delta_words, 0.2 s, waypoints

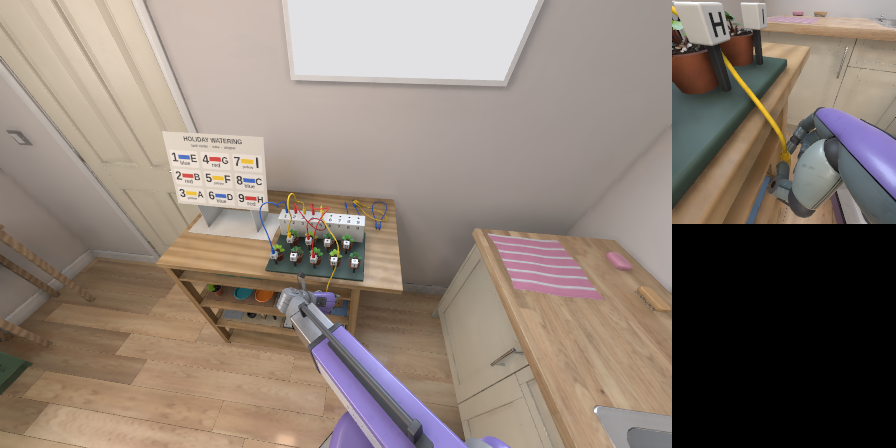R -33 850 491, 2 82 58, 99 6 -13, 0, tips 17 35 104, 19 59 104, 6 36 86, -9 31 78, -18 32 69. Base. Head 18 43. Camera 1686, 0 68 74, 100 0 0

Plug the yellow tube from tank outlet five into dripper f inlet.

Rt502512493i503489492m501498497r500499497l501499497 B500500500
